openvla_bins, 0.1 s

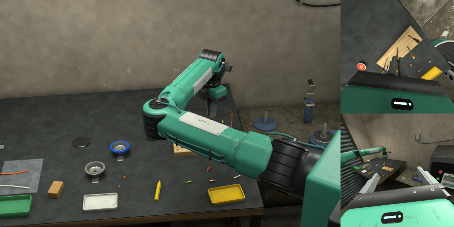R 789 30 1457, -64 -35 68, 76 -43 49, 110. L 144 -2 1989, 4 82 57, 59 44 -67, 7. Camera 1280, -4 -82 -57

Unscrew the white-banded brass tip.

128 128 128 128 128 128 255 128 128 128 126 91 102 0
